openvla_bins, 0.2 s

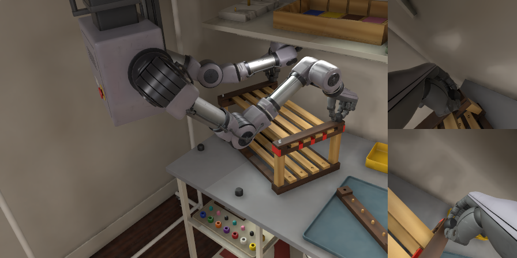R 500 -46 1261, 12 84 53, 81 -39 43, 21, tips 15 30 124, 22 65 125, 5 66 125, -12 42 56, -28 39 51. L 344 -226 1575, 11 84 54, 27 49 -83, 21, tips 15 -29 124, 22 -64 125, 5 -66 125, -12 -42 57, -28 -39 52. Base. Camera 924, -11 -84 -54

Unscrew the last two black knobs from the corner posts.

128 128 127 123 94 107 16 128 122 130 129 130 129 128 131 129 128 128 128 128 128 128 128 128 128 124 93 106 17 127 135 130 129 126 129 128 124 129 128 128 128 128 128 128 128 128 128
